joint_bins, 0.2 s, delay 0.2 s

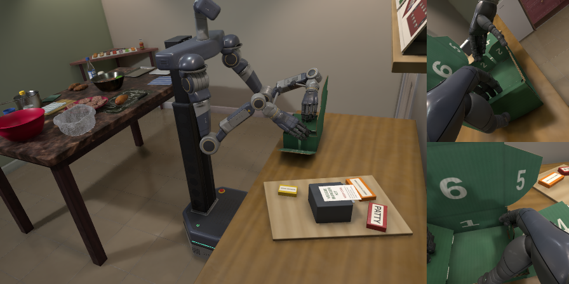R joints 25 17 -44 113 7 -76 63, 509 -68 87, 23 57 -79, 91 -42 -5, 96, tips 15 -14 121, 21 109 123, 5 109 124, -13 113 119, -28 107 100. L joints 18 40 -19 73 64 -100 -71, 514 103 63, 2 -23 -97, -4 97 -23, 38, tips 15 -20 124, 21 -73 126, 3 -74 126, -12 -73 122, -28 -75 109. Torso joints 600. Base. Camera 781 -1333 752, -44 76 -48, 89 44 -11

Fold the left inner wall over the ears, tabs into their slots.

128 128 128 128 128 128 128 255 127 128 129 128 128 128 128 128 128 128 128 128 128 128 128 124 128 118 128 111 131 132 101 128 128 128 128 128 128 129 129 128 128 128 128 128 128 128 128 128 128 128
